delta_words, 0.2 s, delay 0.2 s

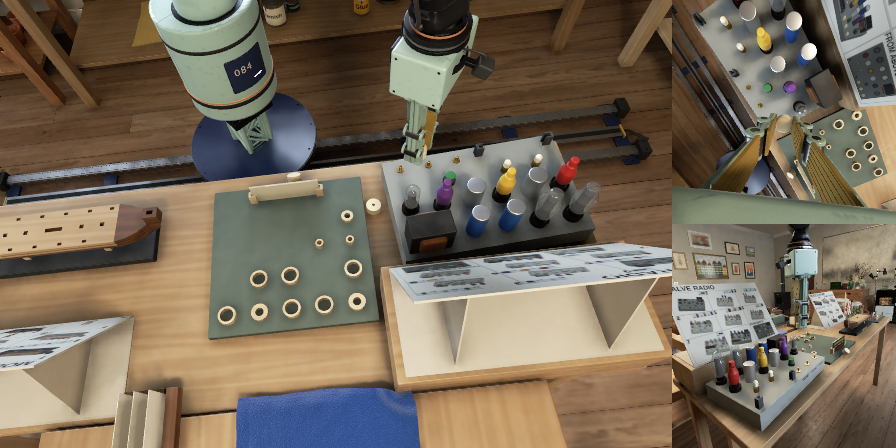R 102 667 515, -1 100 -1, -50 -2 -87, 30. Base. Camera 880, -7 88 47, 100 8 0

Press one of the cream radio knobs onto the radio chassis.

R right 78 down 39 away 57 tipaway 1 ccw 7 tipright 1 close 30 B500500500
